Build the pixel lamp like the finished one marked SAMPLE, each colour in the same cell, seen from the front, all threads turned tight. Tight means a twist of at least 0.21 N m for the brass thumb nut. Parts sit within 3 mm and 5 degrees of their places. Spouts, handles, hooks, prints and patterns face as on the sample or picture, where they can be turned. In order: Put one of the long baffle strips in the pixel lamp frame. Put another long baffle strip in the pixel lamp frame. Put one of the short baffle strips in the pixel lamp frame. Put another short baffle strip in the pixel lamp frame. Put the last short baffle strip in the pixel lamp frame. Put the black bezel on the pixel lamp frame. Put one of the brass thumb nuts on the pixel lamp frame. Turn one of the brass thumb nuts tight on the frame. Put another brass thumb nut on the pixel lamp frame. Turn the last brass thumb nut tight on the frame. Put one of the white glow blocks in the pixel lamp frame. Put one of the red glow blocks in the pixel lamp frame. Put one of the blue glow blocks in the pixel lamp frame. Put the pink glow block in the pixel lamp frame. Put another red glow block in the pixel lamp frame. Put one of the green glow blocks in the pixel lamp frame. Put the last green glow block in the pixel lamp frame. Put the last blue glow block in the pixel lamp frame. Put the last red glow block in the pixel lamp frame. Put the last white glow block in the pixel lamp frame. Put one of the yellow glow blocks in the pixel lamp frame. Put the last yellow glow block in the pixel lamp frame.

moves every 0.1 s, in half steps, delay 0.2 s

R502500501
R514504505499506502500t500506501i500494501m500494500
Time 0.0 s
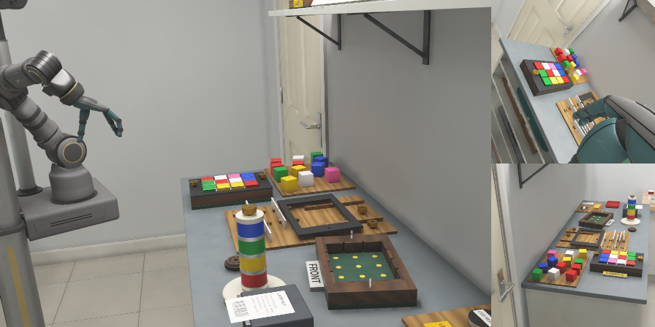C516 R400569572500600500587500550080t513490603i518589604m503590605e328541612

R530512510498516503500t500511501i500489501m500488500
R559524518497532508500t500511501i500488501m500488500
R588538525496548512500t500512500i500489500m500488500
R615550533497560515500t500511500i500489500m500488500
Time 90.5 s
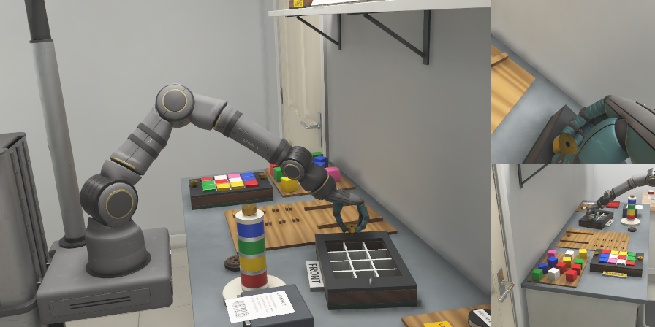C516 R557628536512599501598488487020t513520604i519554605m503552605e456550548

R503498500500548500500
R503498500498550499500
R503498500498550499500
R503498500498550499500
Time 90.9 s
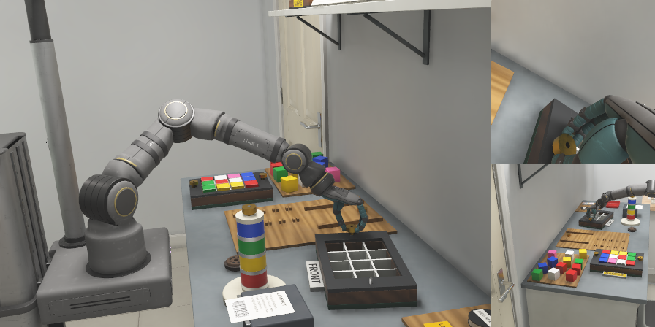C516 R557628536512599497590487459020t513520604i519553605m503552605e453563563

R503498500500548500500
R501500498500548500500
R501500498500548500500
R501498498500550500500t504515497i498492497m501495499
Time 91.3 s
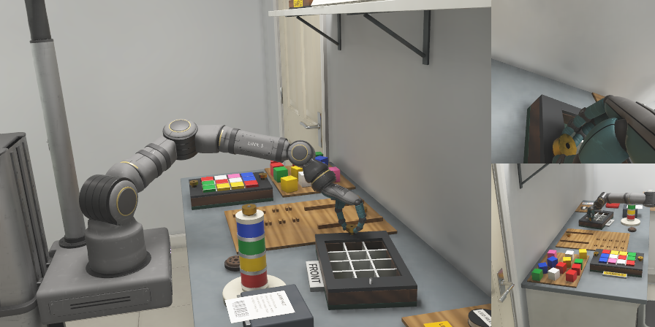C516 R557628536511599493574487434020t512520604i518553605m503553605e454576570

R502498497500546500500
R502500497500532500500
R501500498500516500500
R501500498
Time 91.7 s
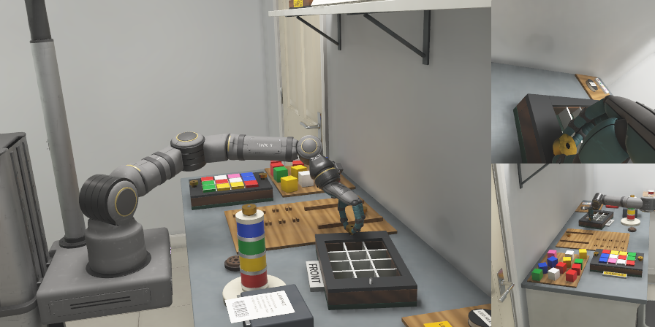C516 R557628536509599490552487415021t512520604i517553605m503553606e459583568

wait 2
R501498498t502508499i500496499m500497499
Rt500501500i500500501m500499500
Rt500499500i500501500m500501500
R501500498502500501500t500499500i500502500m500502500
R501500498513500509500t500498499i500502499m500503499
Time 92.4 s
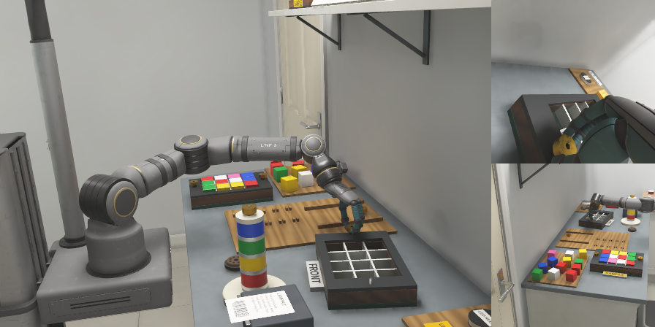C516 R557628536508599489546487412023t512518605i517555606m503553606e460584567

R500498497521492518500t500498500i500503500m500503500e518476476
R500496497520456517500t500493500i500508500m500511500
R498496499510412510500t501489500i500513500m500516499
R498498499503380502500t501485500i500517500m500517499
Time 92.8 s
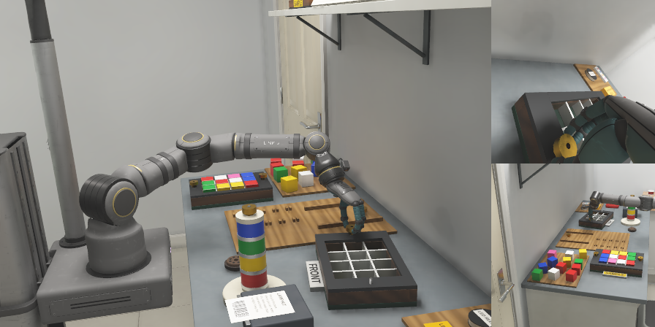C516 R557628536502600497549497413028t512516605i517557605m503556606e462582565

R497502498500370500500t500489500i501514500m500513499e478372446
R498504496500368500500t500494500
R498502496498368499500
R501494498498368499500e533430361
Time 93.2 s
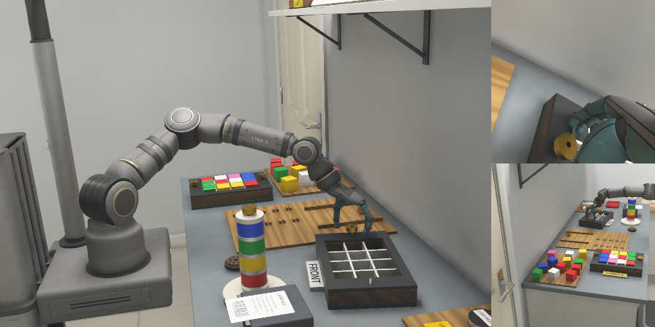C516 R556628537499600501594501465060t513502605i517575606m503575605e457566562

R503490500500368497500
R503492500501366498500
R504496498503366500500e568550418
R502498497503368500500
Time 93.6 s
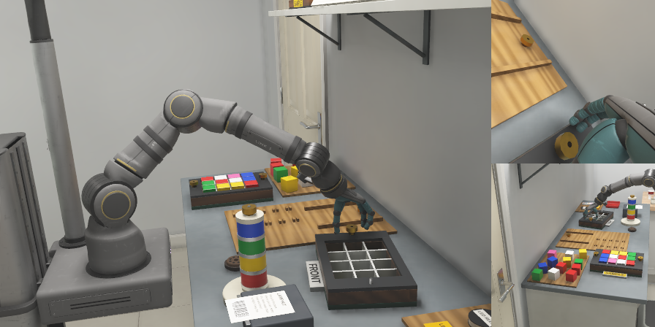C516 R556628537499600499590501543063t513501605i518577605m503577605e462551540

R501502496502376501500
R498502493502412501500
R498504493500454503500
R497500498
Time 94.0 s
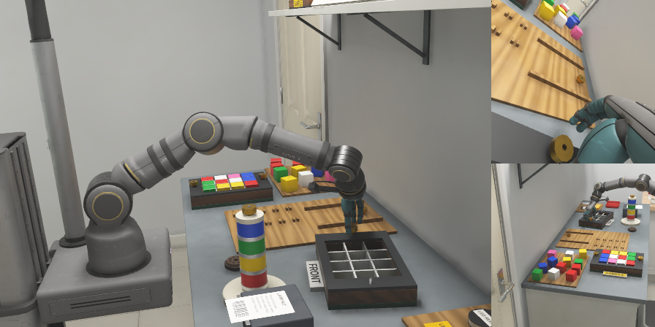C516 R557627537501600499534500594063t513501605i518577605m503577605e474562526

hold
R498500499
hold
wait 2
R500500500
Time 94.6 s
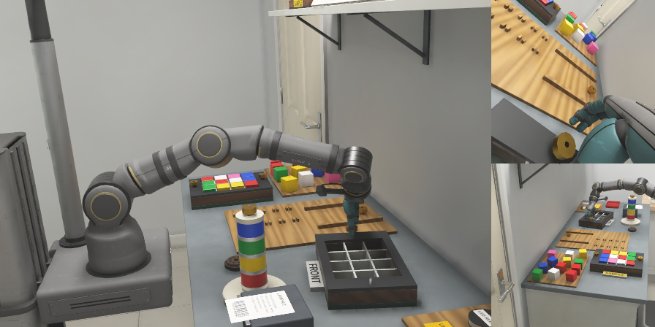C516 R557628536500600500522500597063t513501605i518577605m503577605e478569522

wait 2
R501496506512500497500
R503492510524500495500
R503490512532500494500
R505490514533500492500
R504490515533500492500
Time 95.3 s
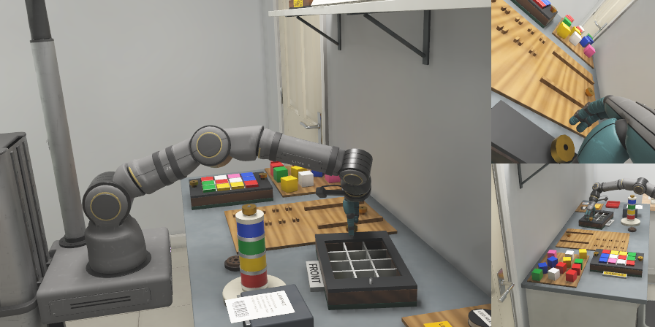C516 R557627538501600506523494597063t513501605i518577605m503577605e478569521

R501490516530500493500
R491492516522500494500
R483496520t500502500
R481498526t501505500
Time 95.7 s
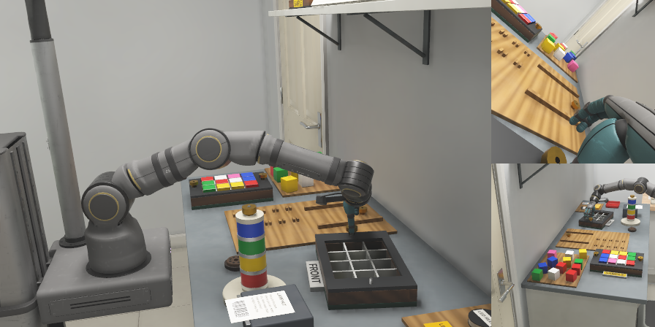C516 R558625541506597525522474594064t513500605i518577605m503577605e478569518

R486500532t501507501
R499500534t501509501
R512500531t499509501
R525500521t498509500
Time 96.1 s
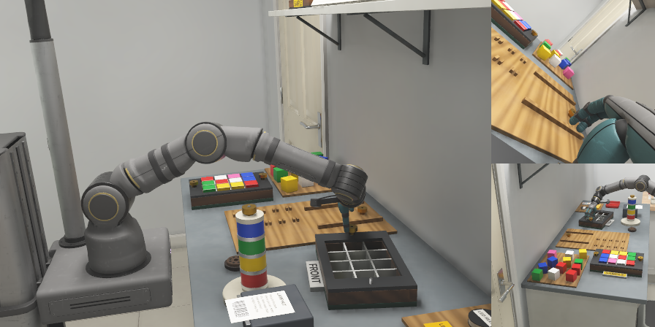C516 R555625544507595530522469593067t514497604i518577605m503577605e476565519

R533500509t496507500
R535500496500500500500
R533502485t494501500
R523500475t496499500
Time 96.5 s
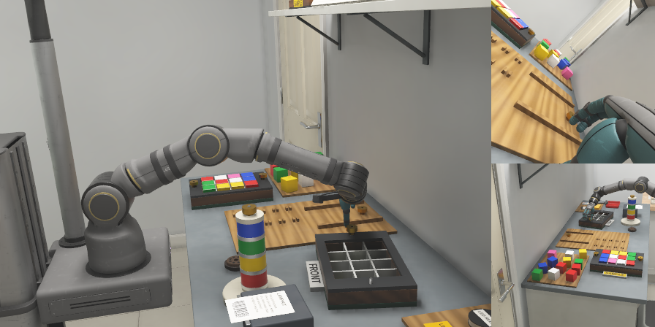C516 R558625549507595530522469593058t517506605i518577605m503577605e477568520

R513500469t497496500
R500500470t500495500
R487500473t502494500
R476500482
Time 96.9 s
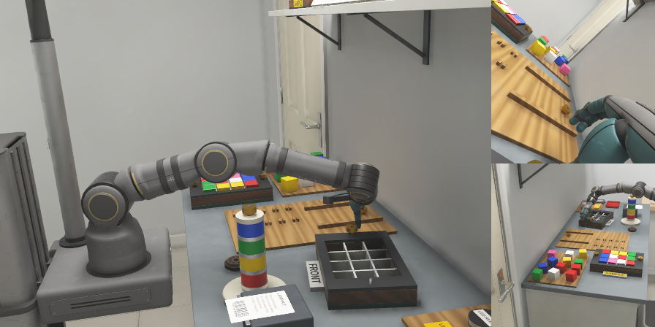C516 R563625545507595530522469593057t510508605i518577605m503577605e480576517

R468498489t503496500e483452513
R464498501
R465498514t508498500
R474498525t509501501
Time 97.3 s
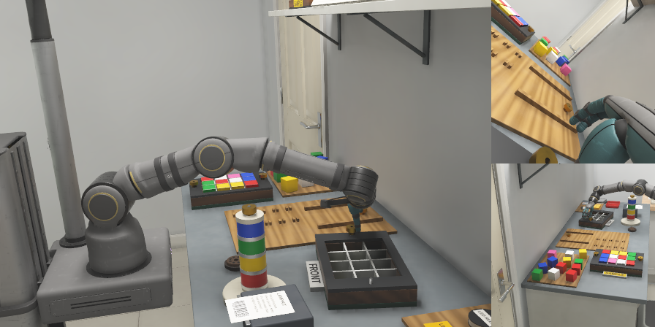C516 R560625542507595530521469593061t507503604i518577605m503577605e479572516

R483500533t510505501
R498500536t507506501
R512500531t503508501
R525500521t499505500
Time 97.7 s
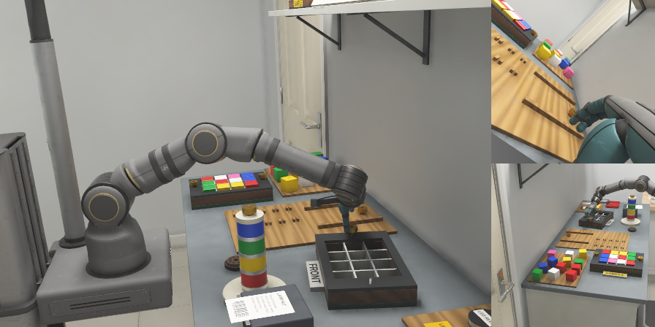C516 R555625544507595530522469593068t515496604i518577605m503577605e476565519

R530500510t497503500
R532500497t495501500
R533500485t493499500
R526500475t492497500
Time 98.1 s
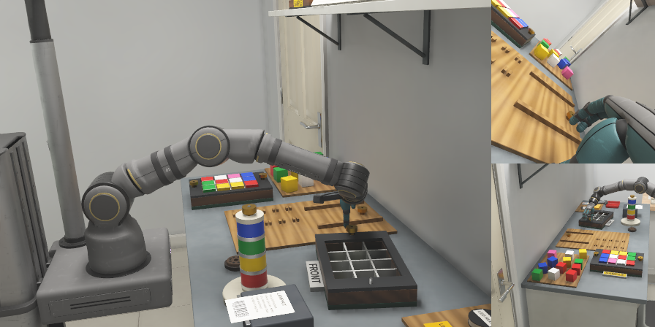C516 R558625549507595530522469593060t519505605i518577605m503577605e478569520

R515502466t492495499
R499502467t494493499
R488502469t496492499
R475500479t499493499
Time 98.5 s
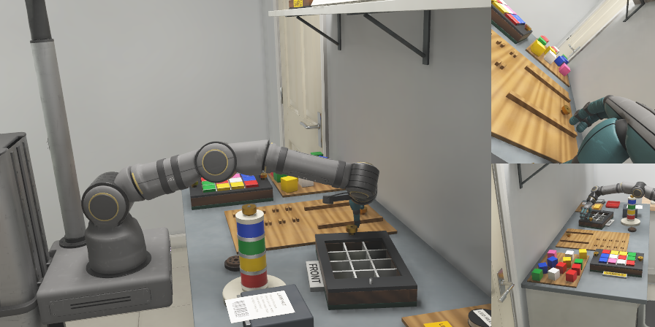C516 R563625546507595530522469593056t512508605i518577605m503577605e480577517

R468498489t501496500
R466498502t503497500
R468498513t504500501
R475500524t506502501
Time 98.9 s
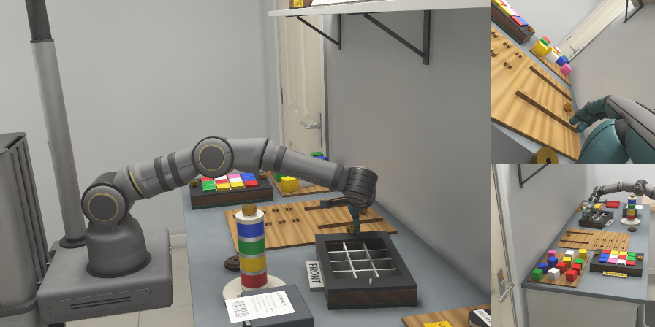C516 R560626542507595530522469593065t508499604i518577605m503577605e479572516

R485500531t507504501
R499500534t507507501
R513500532t504509501
R525500521t501509501
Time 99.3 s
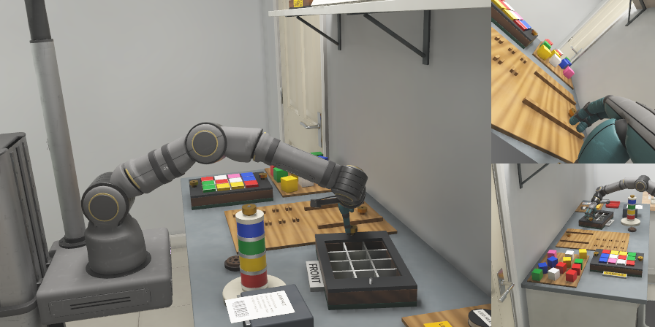C516 R555625544507595530522469593070t511494604i518577605m503577605e476565519

R532500511t498509501
R535500496t496507500
R533500485t494503500
R526500475t493500500
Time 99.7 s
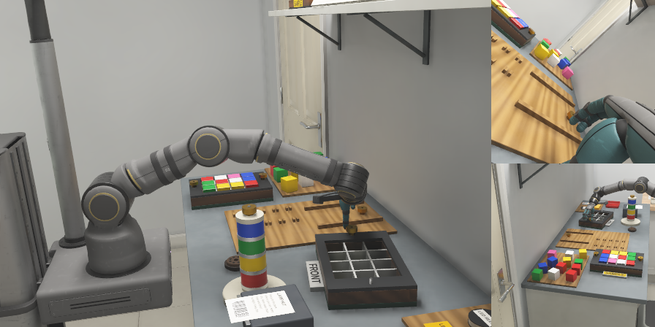C516 R558625549507595530522469593061t519503605i518577605m503577605e477569520

R515500469t494497500
R499502467t495494500
R489500472t497494499
R475500479t500493499
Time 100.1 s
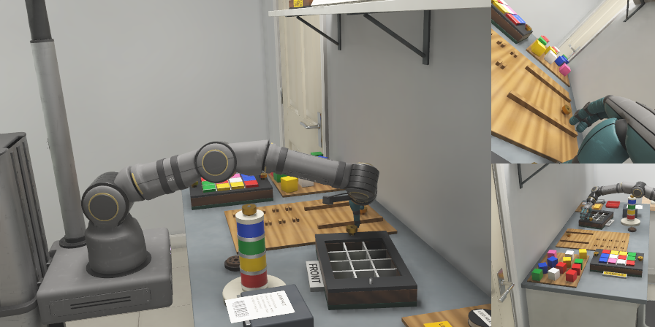C516 R563625546507595530522469593055t512509605i518577605m503577605e480577517

R469498487497500500500
R476502489488500503500t503496500
R483504490478500506500t506497500
R492508487470500507500t507499501e495492526
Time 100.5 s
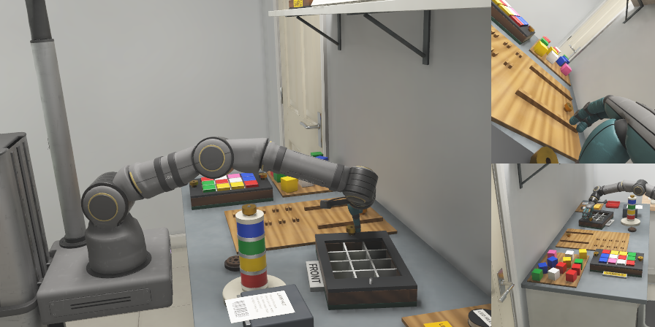C516 R560626542507595530521469593062t507502604i518577605m503577605e479572516

R493508485467500508500t504501501e499496529
R495510484467500508500t501502501
R496508485470500507500
R498506489479500505500
